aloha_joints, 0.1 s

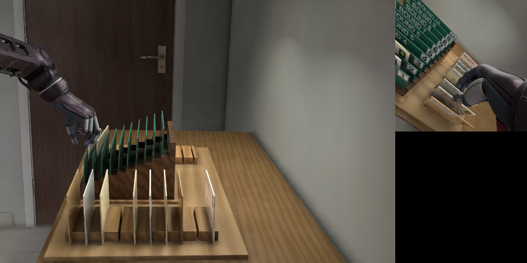R joints 127 62 -128 140 -121 66 -96, 416 -181 205, 0 0 -100, 100 1 0, 13, tips 12 27 105, 20 52 105, 6 52 105, -8 34 56, -18 33 50. Torso joints 652. Base. Camera 574 -1237 521, 10 96 -26, 100 -9 4
[2.224, 1.077, -2.242, 2.445, -2.105, 1.156, -1.668, 0.16, 0.012, 0.027, 0.105, 0.020, 0.052, 0.105, 0.006, 0.052, 0.105, -0.008, 0.034, 0.056, -0.018, 0.033, 0.050, 0.652, 0.000, 0.000, 0.000]

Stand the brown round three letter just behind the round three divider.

[2.092, 1.270, -2.199, 2.459, -2.209, 1.161, -1.811, 0.16, 0.013, 0.027, 0.105, 0.020, 0.052, 0.105, 0.006, 0.052, 0.105, -0.008, 0.034, 0.056, -0.017, 0.032, 0.051, 0.652, 0.000, 0.000, 0.000]
